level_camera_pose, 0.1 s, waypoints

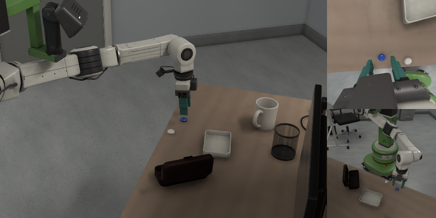R 98 948 1557, 9 100 -2, -19 0 -98, 50. Camera 1765, 1 52 85, 100 -2 0
R525737639509600498481500402050

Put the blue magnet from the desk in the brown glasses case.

R524746639508600498481500402050
